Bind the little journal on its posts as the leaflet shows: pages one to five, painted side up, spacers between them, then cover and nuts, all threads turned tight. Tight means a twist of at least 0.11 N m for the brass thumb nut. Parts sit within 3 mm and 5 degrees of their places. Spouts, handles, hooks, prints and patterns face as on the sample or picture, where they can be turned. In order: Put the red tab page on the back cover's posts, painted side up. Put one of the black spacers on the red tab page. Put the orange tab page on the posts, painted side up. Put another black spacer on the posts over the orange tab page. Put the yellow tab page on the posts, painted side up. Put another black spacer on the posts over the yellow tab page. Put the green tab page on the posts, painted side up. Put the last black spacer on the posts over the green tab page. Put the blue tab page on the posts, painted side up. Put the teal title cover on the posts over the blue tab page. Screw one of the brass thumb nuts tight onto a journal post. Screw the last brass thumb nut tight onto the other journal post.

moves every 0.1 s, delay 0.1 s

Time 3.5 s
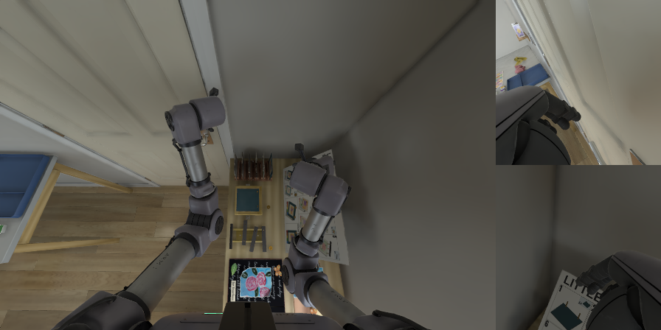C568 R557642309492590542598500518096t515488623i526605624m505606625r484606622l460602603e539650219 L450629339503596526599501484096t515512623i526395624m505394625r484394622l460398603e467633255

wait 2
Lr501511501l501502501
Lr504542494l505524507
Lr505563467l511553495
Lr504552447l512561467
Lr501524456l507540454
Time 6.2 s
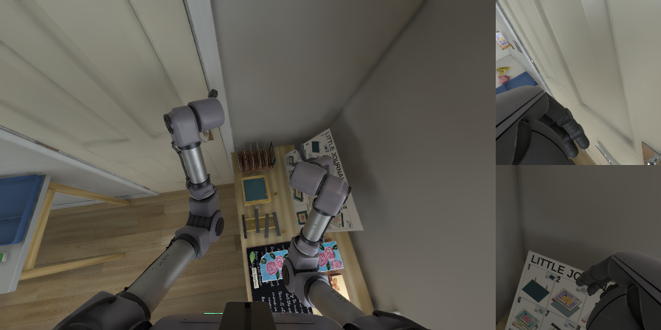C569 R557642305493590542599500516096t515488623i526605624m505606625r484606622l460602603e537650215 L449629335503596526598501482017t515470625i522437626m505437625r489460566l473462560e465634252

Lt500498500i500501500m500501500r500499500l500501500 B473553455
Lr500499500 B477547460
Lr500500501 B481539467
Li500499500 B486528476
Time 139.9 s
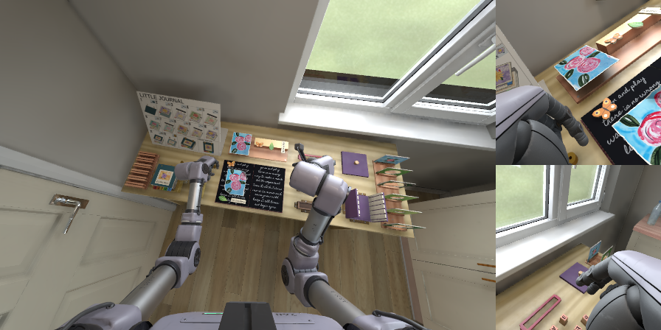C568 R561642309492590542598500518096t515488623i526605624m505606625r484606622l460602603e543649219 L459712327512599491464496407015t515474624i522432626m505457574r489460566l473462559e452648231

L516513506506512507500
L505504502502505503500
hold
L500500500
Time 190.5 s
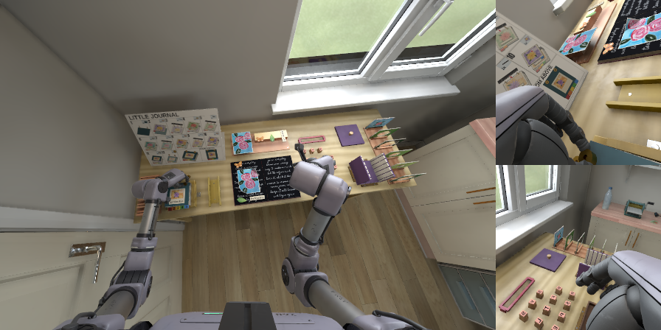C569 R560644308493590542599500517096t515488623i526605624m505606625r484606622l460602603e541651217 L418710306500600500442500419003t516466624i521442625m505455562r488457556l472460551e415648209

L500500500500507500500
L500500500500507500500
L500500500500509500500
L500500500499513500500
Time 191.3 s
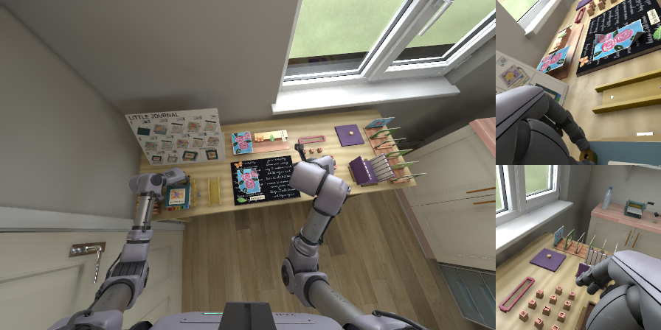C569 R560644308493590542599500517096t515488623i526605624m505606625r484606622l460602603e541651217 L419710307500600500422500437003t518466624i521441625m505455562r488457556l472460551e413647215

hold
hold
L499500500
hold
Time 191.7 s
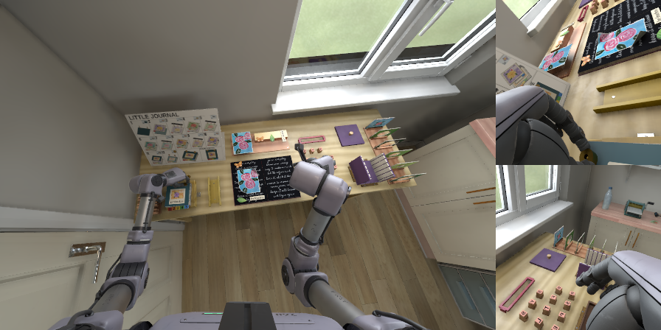C569 R560644308493590542599500517096t515488623i526605624m505606625r484606622l460602603e541651217 L419710306500600500425500434003t518466624i522441625m505455562r488457556l472460551e413647215

Lt500475490i498524489
Lt500493498i500507498
Lt500501500i500499500
hold
Lt499501500
Lt499501500i500500499
Lt499503500i500498500
Lt498508500i500494500m500501504r500501503l500501503
Lt497508500i500493500m500501506r500503506l500501504
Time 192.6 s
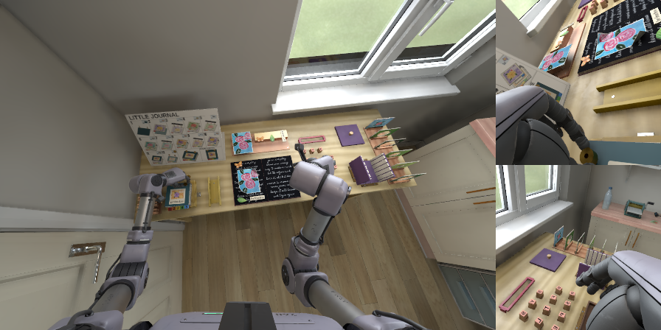C569 R560644308493590542599500517096t515488623i526605624m505606625r484606622l460602603e541651217 L419710306500600500424500435007t518469624i522438625m505455562r488457556l472460551e413647215

Lt497507500i500496500r500503507l500501504
L500498501t497504500i500499500m500500506r500502506l500501505
L499490504500501500500i500501500m500500506r500500504l500501504
L498487510t499500500r500500503l500501504
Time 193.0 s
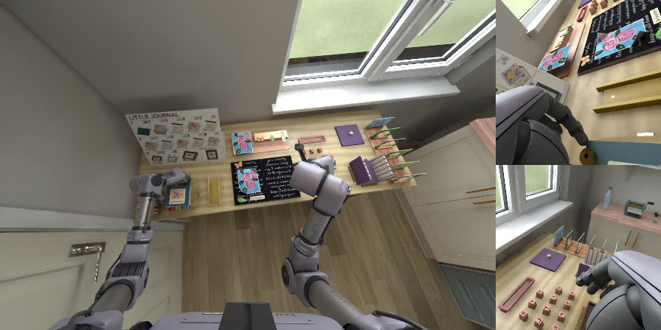C569 R560644308493590542599500517096t515488623i526605624m505606625r484606622l460602603e541651217 L419710307500600500424500435017t515476624i522432626m505456569r489460563l473461556e413647215

L495504522500502500500t501498500
L494524531500503500500m500500501
L495534533500504500500
L496533526500504500500
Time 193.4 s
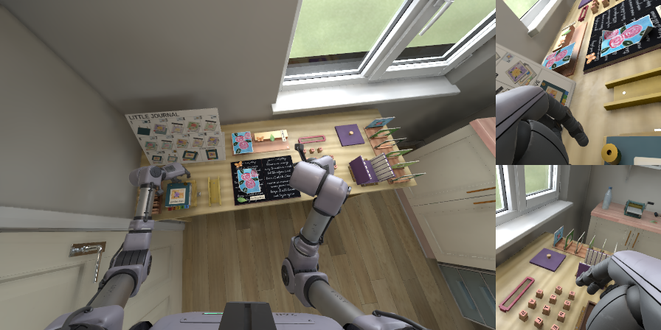C569 R560644308493590542599500517096t515488623i526605624m505606625r484606622l460602603e541651217 L417712315500600500422500437016t515476624i522433625m505456574r489460566l473462559e415645226

L497521514
L499507504500501501500
hold
hold
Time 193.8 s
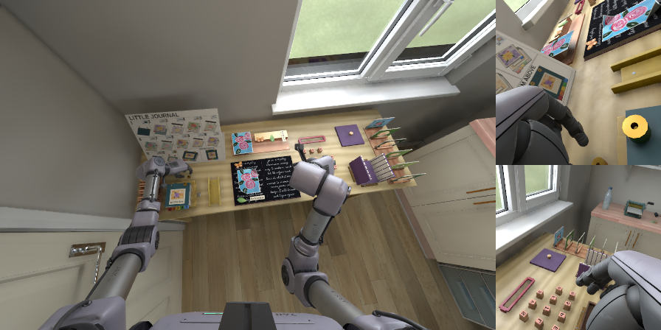C569 R560644308493590542599500517096t515488623i526605624m505606625r484606622l460602603e541651217 L415721322500600500420500440016t515475624i522433625m505456574r489460566l473462559e419642240

L500509500
L499518501500499500500
L500517501
L500511501t500498500i500501500
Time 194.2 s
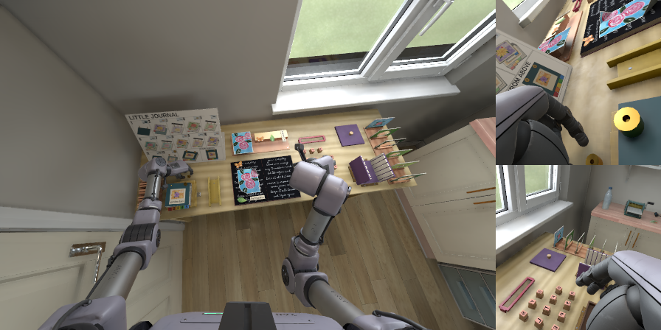C569 R560644308493590542599500517096t515488623i526605624m505606625r484606622l460602603e541651217 L415725322500600500420500440016t515475624i522433625m505456574r489460566l473462559e420641243

L500506500t500495500i500505500
hold
Lt500495500i500505500
L499501499t500496500i500505500
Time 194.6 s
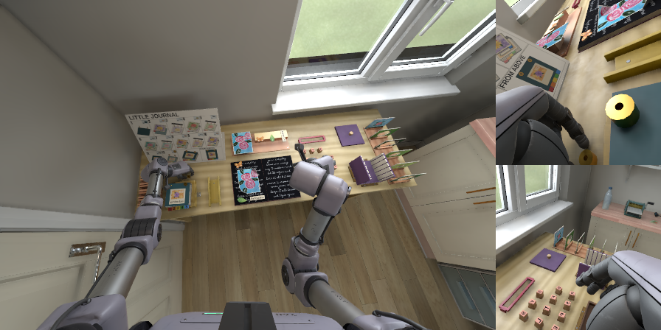C569 R560644308493590542599500517096t515488623i526605624m505606625r484606622l460602603e541651217 L416728323500600500420500440010t515471624i522437626m505456574r489460566l473462559e420639246

Lt500496500i500505500
Lt500498500i500503500
Lt501495498i500505498
Lt501490497i499510496m500500497r500500497l500500498
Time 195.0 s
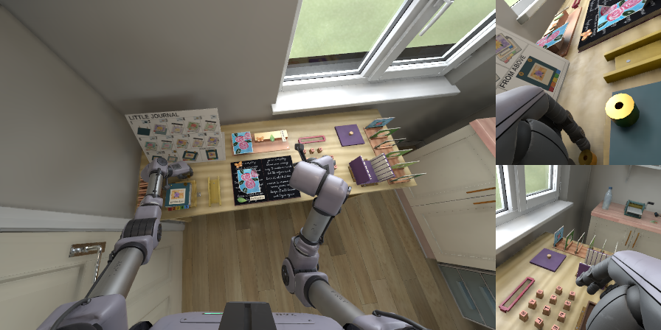C569 R560644308493590542599500517096t515488623i526605624m505606625r484606622l460602603e541651217 L415728323500600500420500440006t515469625i522440626m505456574r489460566l473462559e420639246

Lt502486495i499513494
L500496500t502487496m500500497r500500497l500500497
L500478501t503487496i499513495m500500497r500500497
L500458500500499500500m500500497l500500498
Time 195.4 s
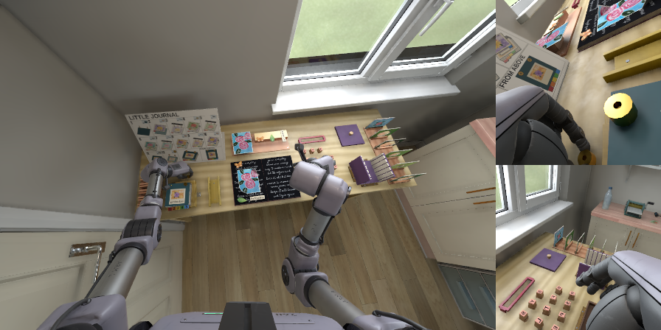C569 R560644308493590542599500517096t515488623i526605624m505606625r484606622l460602603e541651217 L415727322500600500420500440003t514467624i521441625m505456571r489460563l473462557e420640245

L499450498500493500500m500500497r500500497l500500498
L498452496500485500500
L496470492500473499500t504487496m500500497r500499497l500500498
L495487490500462499500
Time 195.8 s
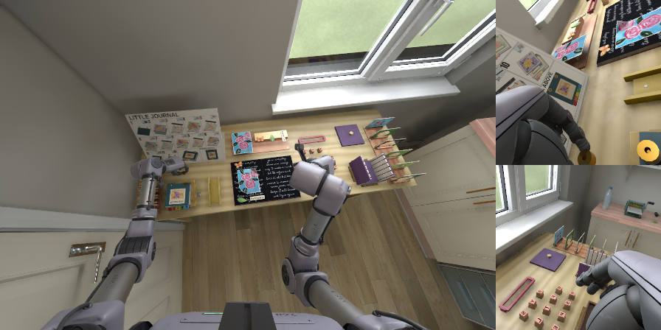C569 R560644308492590542599500517096t515488623i526605624m505606625r484606622l460602603e541651217 L415708322499600500427499431003t514467624i521441625m505456568r489460560l473462555e415644231

L495497489500458500500m500500497r500499498l500499498
L495498490500457500500
L494498490501456500500m500499498r500499499l500499498
L494498490501456500500
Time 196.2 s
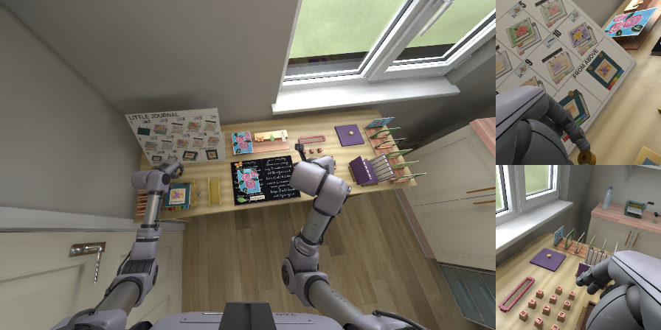C569 R560644308493590542599500517096t515488623i526605624m505606625r484606622l460602603e541651217 L412705317500600499478499402003t514467624i521441625m505456564r488459557l473461553e419649215

L495499490500456500500
L495499491500456501500m500500499r500499499l500499499
L495500492500456501500
L496500493500456501500
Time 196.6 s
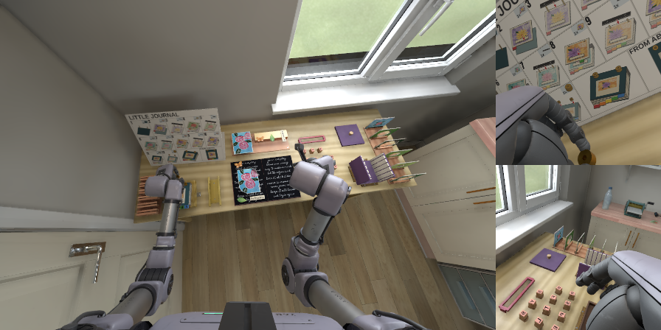C569 R560644308493590542599500517096t515488623i526605624m505606625r484606622l460602603e541651217 L409704313501600500542500409004t514467624i521441625m505455563r488458556l472461551e432653210

L497501494500457501500
L498501495500456501500
L497501495499455500500
L497500495499456500500
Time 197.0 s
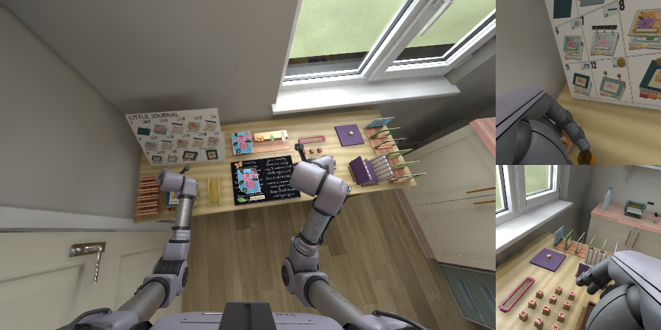C569 R560644308493590542599500517096t515488623i526605624m505606625r484606622l460602603e541651217 L408704310500600501588500453003t514467624i521441625m505455562r488457556l472460551e442653217

L497500495499456501500
L497501494499456501500
L497501495499456500500
L497502494499457500500
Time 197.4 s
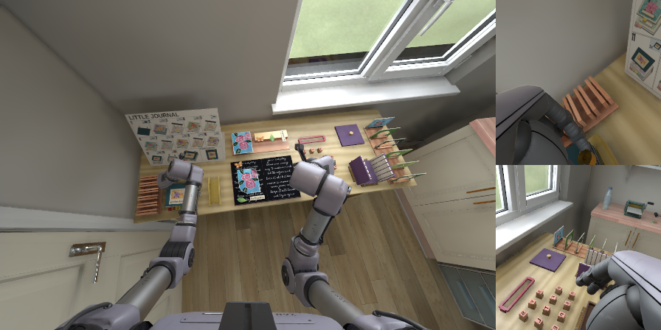C569 R560644308493590542599500517096t515488623i526605624m505606625r484606622l460602603e541651217 L406704307500600501599500517003t514467624i521441625m505455562r488457556l472460551e445650230

L496503494499456500500
L496505494499457500500
L497505494499457499500t505487496
L497504495500459499500
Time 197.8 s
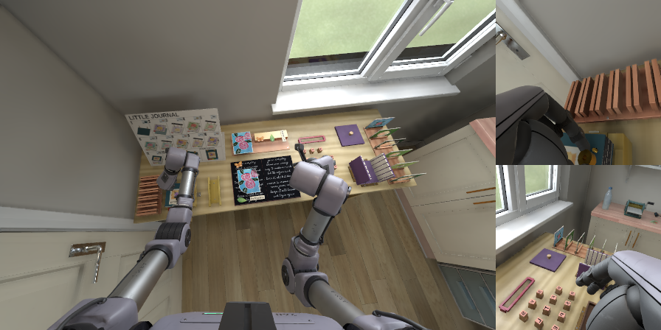C569 R560644308493590542599500517096t515488623i526605624m505606625r484606622l460602603e541651217 L405706305500600501569500573003t514467624i521441625m505455562r488457556l472460551e441644245

L498502497499475500500
L499500498499491500500
hold
L500500500
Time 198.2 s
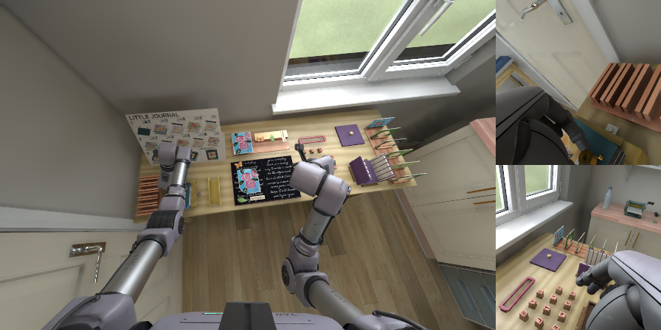C569 R560644308493590542599500517096t515488623i526605624m505606625r484606622l460602603e541651217 L404707303499600500535500594004t515467624i521441625m505455562r488457556l472460551e437639252

hold
L498500501
L496501501
L494501502
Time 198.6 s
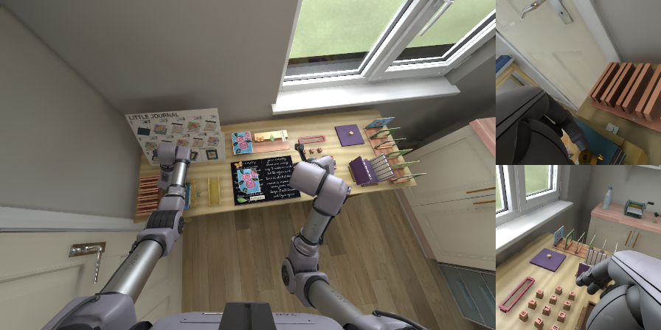C569 R560644308493590542599500517096t515488623i526605624m505606625r484606622l460602603e541651217 L404707303500600500535500594004t515467624i521441625m505455562r488457556l472460551e437639252

L494501502
L496502501
L498503500
L499504500
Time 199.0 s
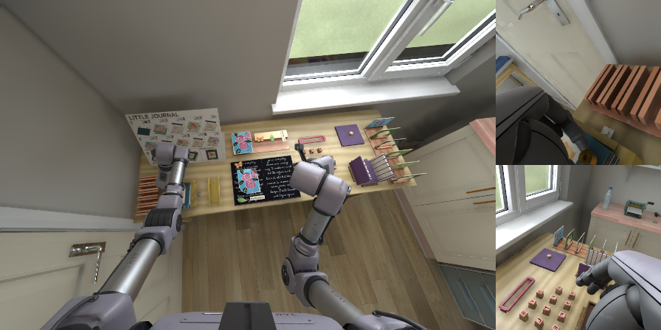C569 R560644308493590542599500517096t515488623i526605624m505606625r484606622l460602603e541651217 L401708304500600500535500594004t515467624i521441625m505455562r488457556l472460551e436638254

L500504500
hold
hold
hold
